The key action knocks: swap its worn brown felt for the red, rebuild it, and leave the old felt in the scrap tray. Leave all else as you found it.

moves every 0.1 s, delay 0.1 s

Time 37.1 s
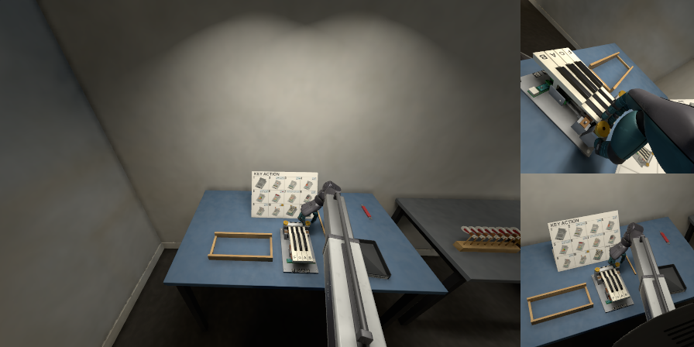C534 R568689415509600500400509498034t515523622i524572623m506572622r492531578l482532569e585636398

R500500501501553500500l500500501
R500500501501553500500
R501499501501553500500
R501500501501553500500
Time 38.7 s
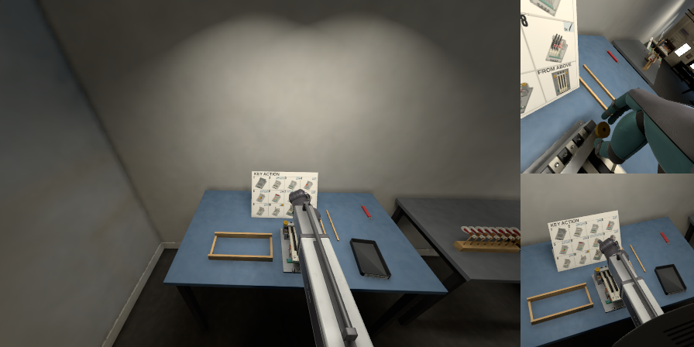C534 R569689415492600500599508510034t515523622i524572623m506572622r492531578l482532570e547636382

R500500500498553499500
R499499500498553500500
R499500500499552500500
R500501500499543500500
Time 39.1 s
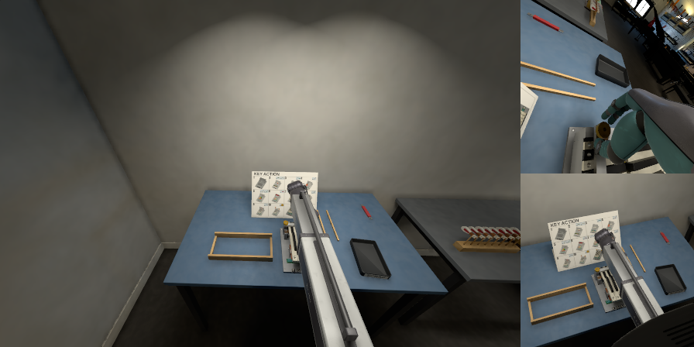C534 R568689415494600506578509438034t515523622i524572623m506572622r492531578l482532570e547636400

R501501500498531500500
R500500500498516500500
R500500501499506501500
hold
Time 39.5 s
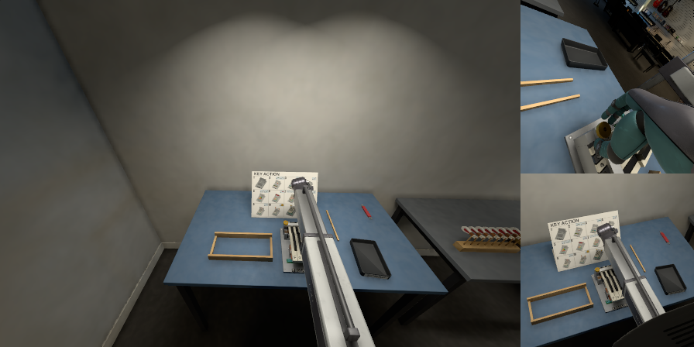C535 R568689415497600507550508413034t515523622i524572623m506572622r492531578l482532570e552636409

hold
R501500500t500502500i500499500m500499500
Rt500506500i500496500m500496500
hold
Rt500505500i500496500m500496500
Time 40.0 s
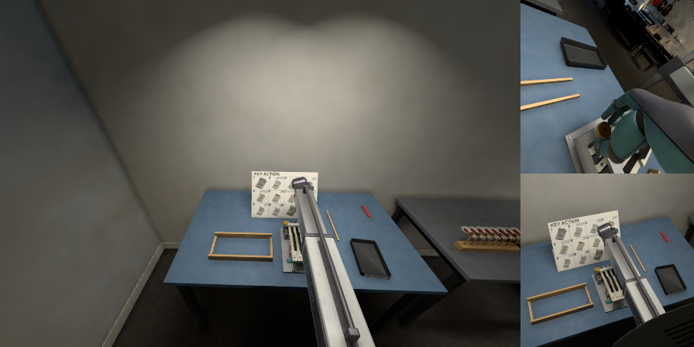C534 R568689415496600507549508413031t515525622i524571623m506571622r492531578l482532570e553636409

Rt501500500i500496500m500496500
Ri500496500m500496500
Ri500496500m500496500
Ri500496500m500496501
